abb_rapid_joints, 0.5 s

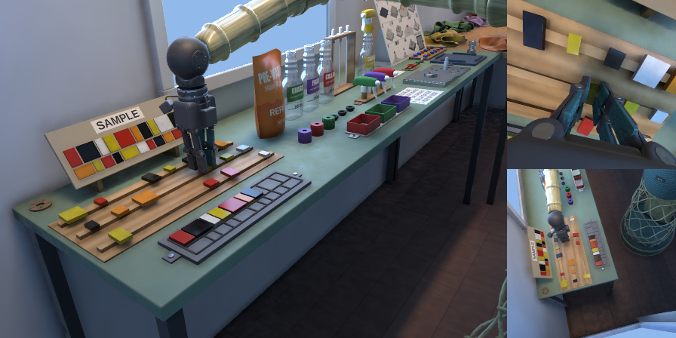R joints 102 47 65 95 98 74 -100, 796 -276 32, 0 0 -100, -57 -82 0, 17. Torso joints 578. Camera 607 585 414, 8 -90 -43, -100 -5 -7
MoveAbsJ [102.5,46.9,65.2,94.8,97.6,73.9,-100.1], vmax, fine, tool0;
g_MoveTo 16.6;
Set_torso [577.6];

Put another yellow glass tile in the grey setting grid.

MoveAbsJ [104.7,47.5,65.3,100.0,97.8,74.8,-95.4], vmax, fine, tool0;
g_MoveTo 12.7;
